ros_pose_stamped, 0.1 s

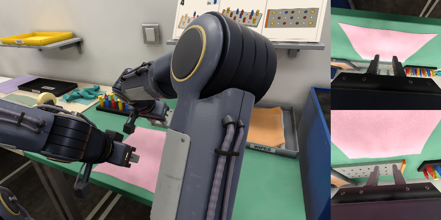R 524 40 75, 57 0 -82, 0 100 0, 33. L 339 38 76, 66 0 -76, 0 100 0, 33. Base. Camera 15 -252 451, 77 40 -49, 43 -90 -7
right_pose: {position: {x: 0.5239, y: 0.0396, z: 0.0749}, orientation: {x: 0.000, y: 0.954, z: 0.001, w: 0.299}}
right_gripper: {position: 0.0331}
left_pose: {position: {x: 0.3389, y: 0.0381, z: 0.0756}, orientation: {x: -0.001, y: 0.937, z: 0.001, w: 0.350}}
left_gripper: {position: 0.0327}
base: {forward: 0.0000, left: 0.0000, turn_left: 0.000}

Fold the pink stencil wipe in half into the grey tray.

right_pose: {position: {x: 0.5232, y: 0.0386, z: 0.0691}, orientation: {x: 0.000, y: 0.954, z: 0.002, w: 0.300}}
left_pose: {position: {x: 0.3384, y: 0.0384, z: 0.0701}, orientation: {x: -0.001, y: 0.937, z: 0.002, w: 0.350}}
base: {forward: 0.0000, left: 0.0001, turn_left: 0.000}
